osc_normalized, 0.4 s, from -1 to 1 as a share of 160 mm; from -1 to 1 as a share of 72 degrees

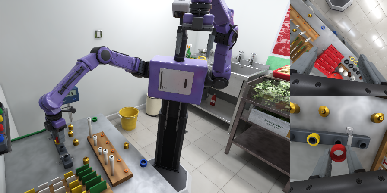R 571 -496 119, 0 0 -100, 34 94 0, 35. L 459 74 581, 0 0 -100, 0 100 0, 94. Base. Camera 1106 77 704, -87 -23 -44, -28 96 4

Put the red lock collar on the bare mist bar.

[-0.034, 0.007, -0.186, -0.055, -0.156, -0.001, 0.34, 0.000, 0.000, 0.000, 0.000, 0.000, 0.000, -1.00, 0.000, 0.000, 0.000]
